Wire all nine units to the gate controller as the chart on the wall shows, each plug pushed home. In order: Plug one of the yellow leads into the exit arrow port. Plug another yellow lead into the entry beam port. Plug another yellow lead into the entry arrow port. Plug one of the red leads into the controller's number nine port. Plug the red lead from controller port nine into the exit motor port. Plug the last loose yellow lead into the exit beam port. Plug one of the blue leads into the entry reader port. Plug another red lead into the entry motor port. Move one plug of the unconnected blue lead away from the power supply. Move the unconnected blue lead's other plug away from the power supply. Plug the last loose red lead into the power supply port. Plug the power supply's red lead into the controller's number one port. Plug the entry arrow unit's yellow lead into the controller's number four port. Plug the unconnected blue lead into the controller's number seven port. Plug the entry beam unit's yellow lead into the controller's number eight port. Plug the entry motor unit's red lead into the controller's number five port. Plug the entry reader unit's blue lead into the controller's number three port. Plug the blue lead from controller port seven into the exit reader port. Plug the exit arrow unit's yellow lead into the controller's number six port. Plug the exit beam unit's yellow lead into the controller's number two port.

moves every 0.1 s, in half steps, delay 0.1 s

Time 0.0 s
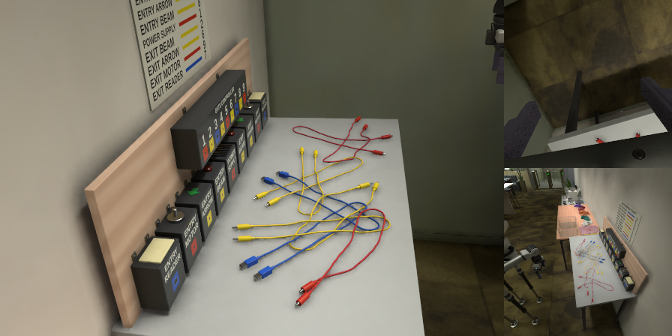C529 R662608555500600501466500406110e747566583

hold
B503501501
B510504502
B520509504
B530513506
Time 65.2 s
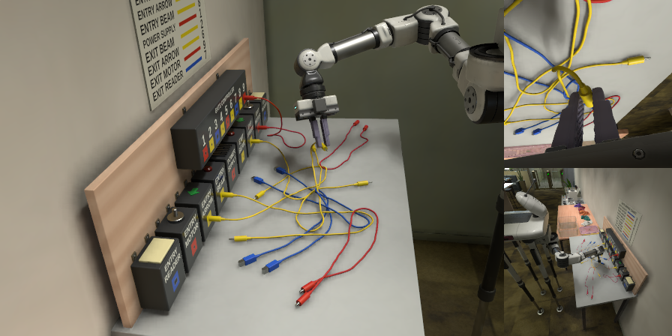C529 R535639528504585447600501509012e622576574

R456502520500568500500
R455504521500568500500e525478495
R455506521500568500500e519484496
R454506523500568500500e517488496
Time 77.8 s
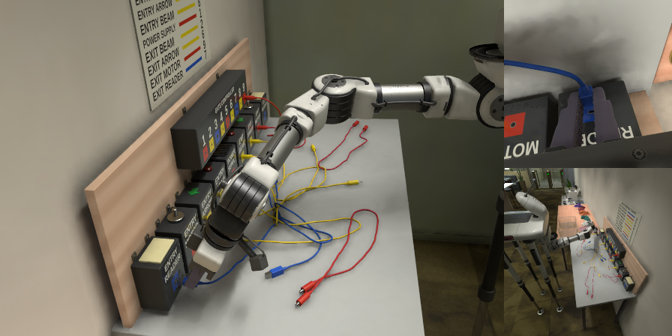C529 R458652415448585510478498402013e537591484

R490500501
R489498502
R488500504e498496492
R485500505500500500500
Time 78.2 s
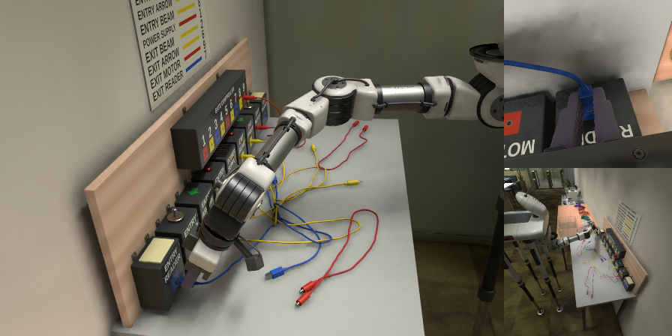C529 R457652415449585510478499402013e537592483

R484500506
R484500506501502503500
R480500509
R478500512501502506500
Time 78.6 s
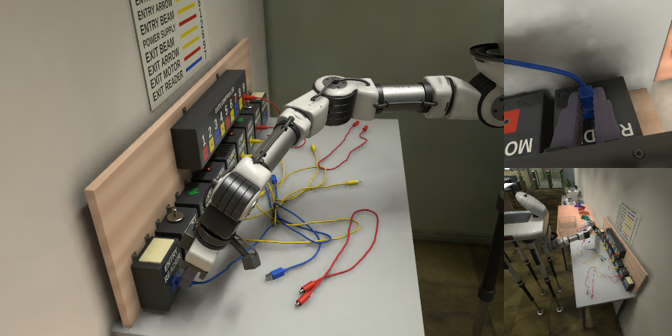C529 R456652415450586511477499403013e537591482

R474500514
R472500518502502508500
R474500519
R470500521502502508500
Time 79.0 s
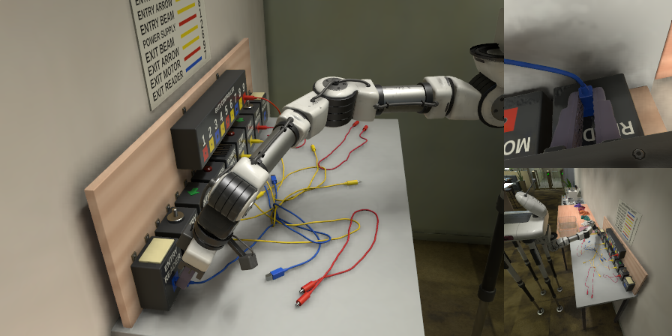C529 R455652416449585511477499403013e537592482

hold
hold
R487500509501500503500
R501500498500500500515
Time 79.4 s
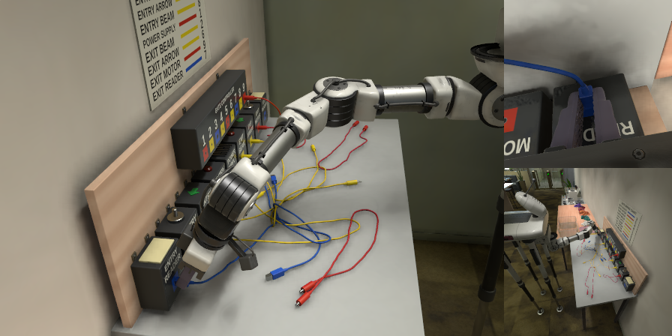C529 R455652416449585511477499403013e537592482

R505500496500500500500
R504500498500500500500
hold
hold
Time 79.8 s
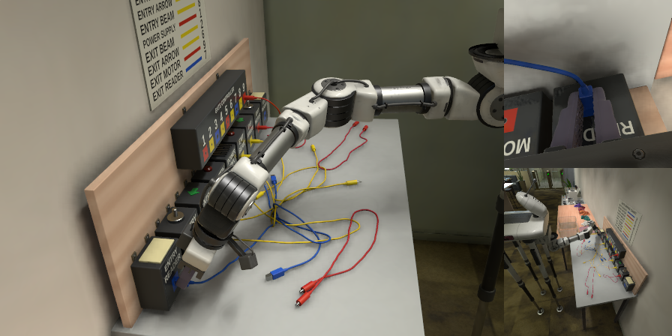C529 R455652416450586510477498403018e537592482

hold
R502498501
R511484498e501484503
R527468496500498500500e501470513
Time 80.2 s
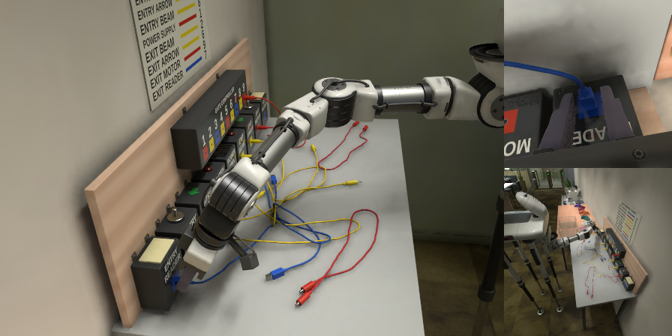C529 R456652415450586510477498403028e537591483

R558458492500488500500e503464540
R585458490500474500500e507458566
R604472491500454500500e510464585
R612486492500440500500e515474595
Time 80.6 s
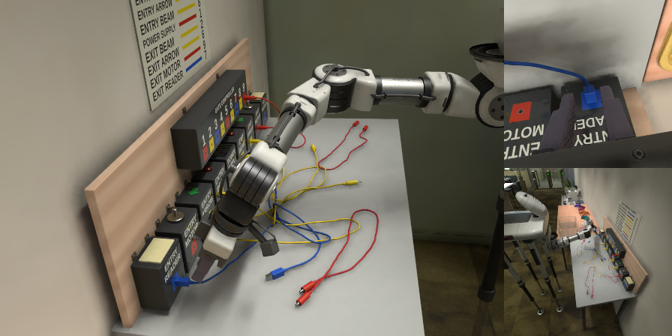C529 R469643413448585504490498400028e538583495

R614498493500432500500e518486595
R612504492500430500500e520494587
R614508493500430500500e521498578
R616518494500432500500e521506571
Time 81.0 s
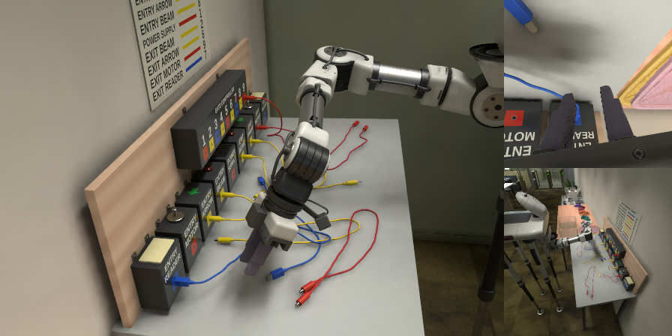C529 R493643412451585480537499407028e542581513

R607534493498440499500e516518556
R590550494498450499500
R557552496498468499500
R529544500
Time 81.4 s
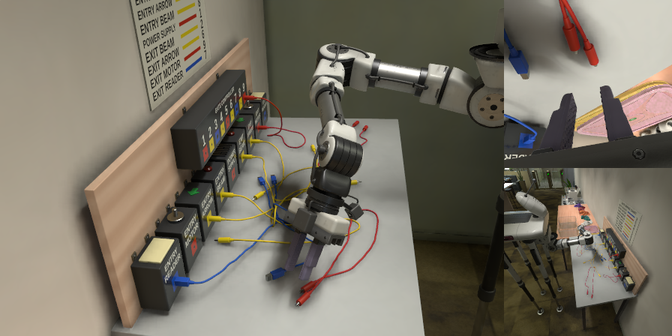C529 R513651411462584462570500429028e545586522

R510526499
hold
hold
hold
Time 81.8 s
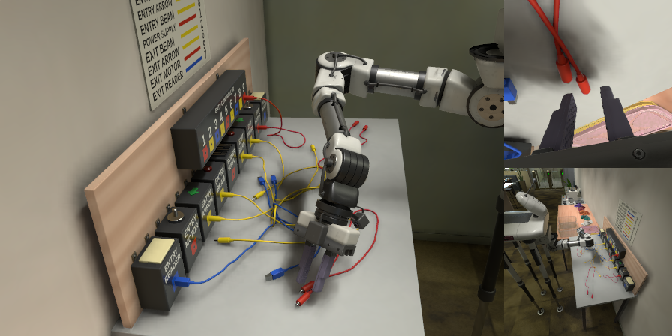C529 R515655411463584461572499431028e545588522

R491504496500498500497
R484512492
R483522489
R488526492
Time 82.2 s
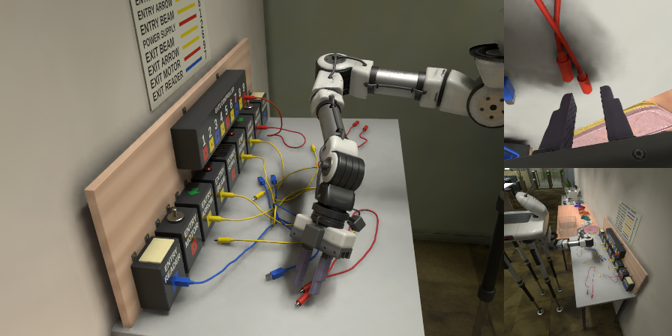C529 R513657410463584460573499431025e544589521

R493524496e495510492
R498520499500500500505
hold
hold
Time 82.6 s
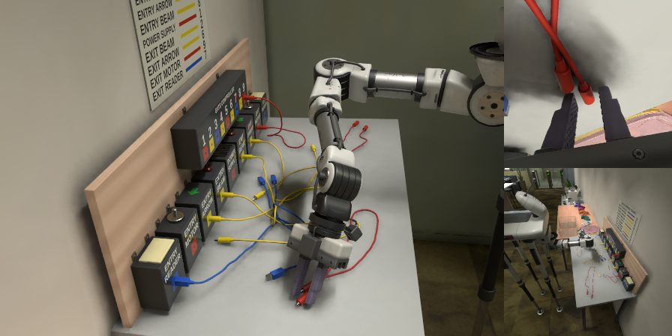C529 R512662409463584460573499431027e543592519

hold
R500500500
R504500500503500499500
R509502501504500498500
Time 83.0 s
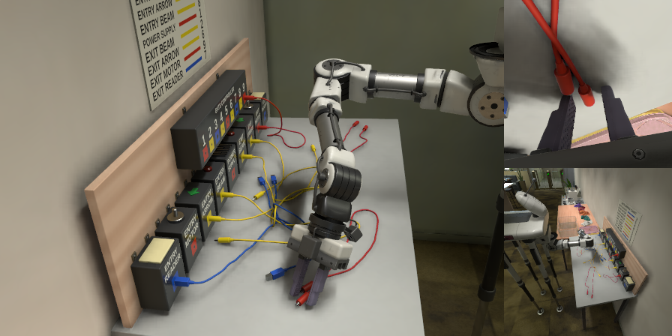C529 R512662409464585461573500431030e543592519

R507500500
hold
hold
hold
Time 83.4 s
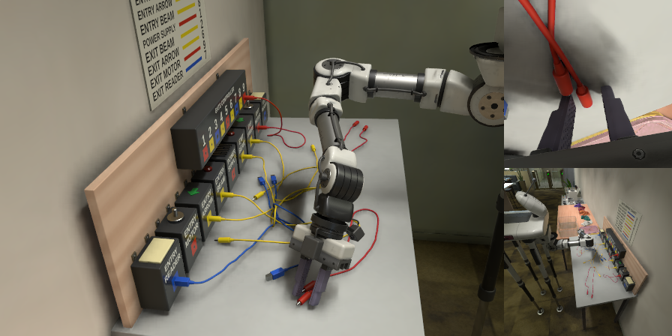C529 R513662409464585462573500431030e543591519

hold
R500500500500500500470
hold
hold
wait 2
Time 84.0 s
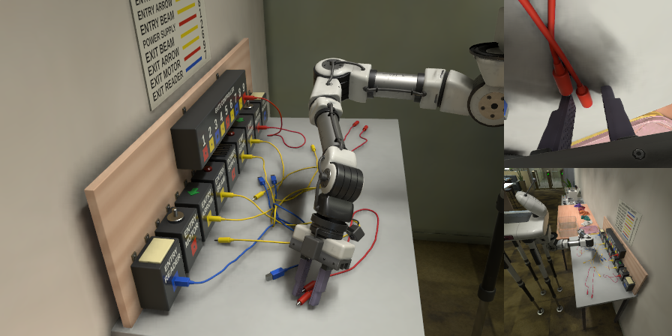C529 R513662409464585462573500431024e543591519

hold
hold
hold
hold
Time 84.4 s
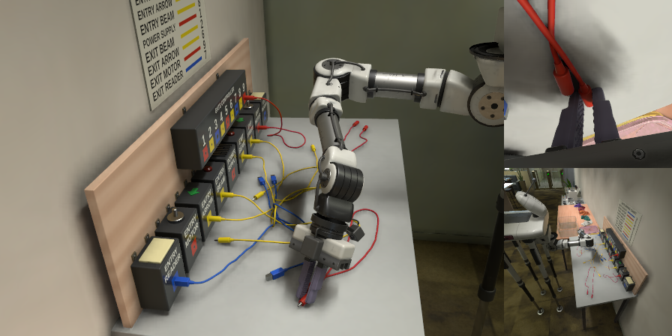C529 R513662409464585462573500431012e543591519

hold
R503480502
R502460508500502500500
R483440527500518500500e512458515
R458434547500536500500
